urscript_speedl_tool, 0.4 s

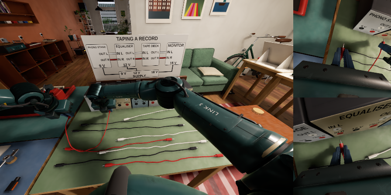R -226 427 421, -7 91 41, 99 2 13, 11. L -393 376 338, -6 91 41, 99 0 15, 11. Base. Camera 479, 0 62 79, 100 0 0

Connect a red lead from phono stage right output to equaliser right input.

speedl(in_tool([0.001, 0.000, 0.010, -0.01, -0.01, -0.01]), a=5) # right
rq_move(255) # right
speedl(in_tool([0.003, 0.002, 0.003, -0.01, 0.02, 0.03]), a=5) # left
rq_move(255) # left
set_base([0.000, 0.000, 0.000])
